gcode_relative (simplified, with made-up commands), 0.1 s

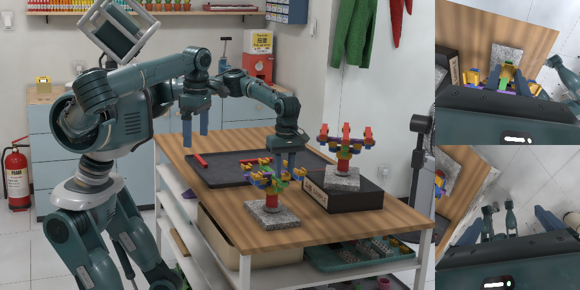R 378 -175 1143, 0 0 -100, 0 -100 0, 110. L 572 75 981, 1 0 -100, -80 -60 0, 30. Base. Camera 885 -1493 1551, -31 91 -29, 95 33 2

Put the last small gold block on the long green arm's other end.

T2 G91 G1 X-0.1 Y-0.1 Z-1.8 A0.0 B0.0 C0.0 S24.7
